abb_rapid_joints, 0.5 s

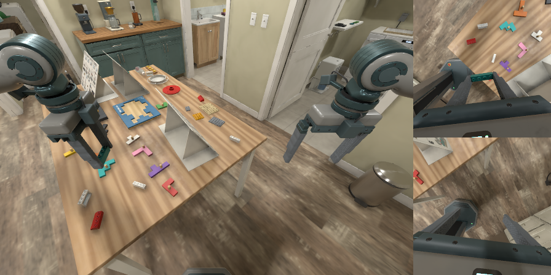R joints 104 63 -87 133 -75 96 -109, 427 -301 340, 0 0 -100, 0 -100 0, 128. L joints 105 62 -88 132 -74 96 -15, 432 299 347, 0 0 -100, 100 8 0, 63. Torso joints 763. Base. Head 0 45. Camera 136 0 711, 71 0 -71, 0 -100 0
T_ROB_R: MoveAbsJ [104.0,63.3,-87.4,133.4,-75.2,96.2,-108.9], vmax, fine, tool0;
T_ROB_R: g_MoveTo 128.0;
T_ROB_L: MoveAbsJ [105.2,62.5,-87.9,132.2,-74.3,96.5,-14.7], vmax, fine, tool0;
T_ROB_L: g_MoveTo 62.5;
Set_torso [763.1];
Set_base [0.0,0.0,0.0];
Set_head [0.1,44.8];

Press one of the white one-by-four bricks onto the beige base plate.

T_ROB_R: MoveAbsJ [104.1,63.1,-87.4,133.5,-75.1,96.2,-108.6], vmax, fine, tool0;
T_ROB_L: MoveAbsJ [105.3,62.7,-87.9,132.3,-74.2,96.5,-14.8], vmax, fine, tool0;
T_ROB_L: g_MoveTo 52.4;
Set_base [-5.1,10.7,4.8];
